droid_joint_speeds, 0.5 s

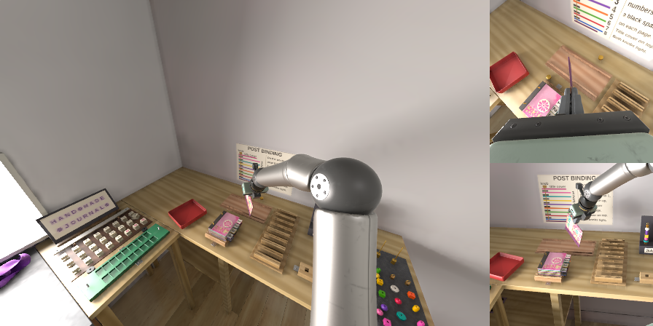R joints 20 25 27 103 -17 18 9, 670 30 226, 60 10 -79, 12 -99 -4, 1. Torso joints 474. Base. Camera 23 139 735, 88 -11 -46, -12 -99 0

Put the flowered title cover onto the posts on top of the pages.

[-1.03, -0.14, -1.02, 0.40, -0.08, -0.67, 0.96, 1.00, 0.000, 0.000, 0.000, 0.000]
